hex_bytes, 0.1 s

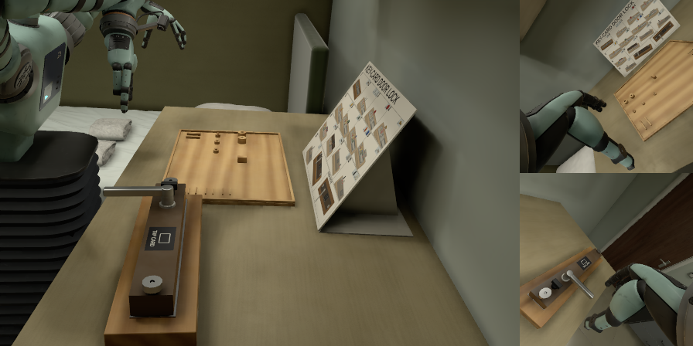R -225 255 846, 0 100 -1, 12 -1 -99, 41, tips 12 3 105, 13 76 106, 5 37 62. L -247 242 1330, 0 100 0, -99 0 -12, 81, tips 13 10 103, 18 -89 104, 3 -90 105. Base. Camera 1327, 2 41 91, 100 -5 0

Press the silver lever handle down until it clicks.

7E57E67EA800800800805800800800800800800800800800800800800800800800000800800800800800800800800800800800800
